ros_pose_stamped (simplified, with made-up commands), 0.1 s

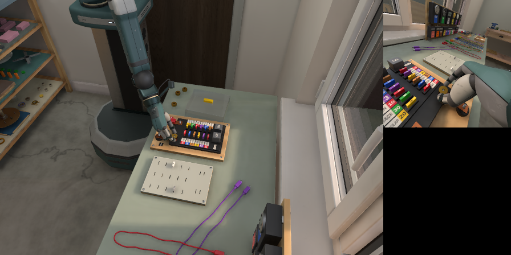R 519 446 745, -7 46 -88, 99 16 1, 13, tips 15 27 124, 16 66 125, 6 43 74. Base. Camera 1184 658 1533, -67 -14 -73, -20 98 -1
pose: {position: {x: 0.5188, y: 0.4465, z: 0.7450}, orientation: {x: -0.627, y: -0.740, z: -0.159, w: 0.183}}
gripper: {position: 0.0125}
thumb: {thumb_x: 0.0154, thumb_y: 0.0272, thumb_z: 0.1239}
index: {index_x: 0.0156, index_y: 0.0660, index_z: 0.1254}
middle: {middle_x: 0.0060, middle_y: 0.0435, middle_z: 0.0739}
base: {forward: 0.0000, left: 0.0000, turn_left: 0.000}

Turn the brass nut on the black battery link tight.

pose: {position: {x: 0.5190, y: 0.4516, z: 0.7448}, orientation: {x: -0.627, y: -0.740, z: -0.159, w: 0.183}}
gripper: {position: 0.0128}
thumb: {thumb_x: 0.0145, thumb_y: 0.0270, thumb_z: 0.1242}
index: {index_x: 0.0154, index_y: 0.0662, index_z: 0.1253}
middle: {middle_x: 0.0058, middle_y: 0.0435, middle_z: 0.0731}
base: {forward: -0.0002, left: 0.0000, turn_left: 0.000}
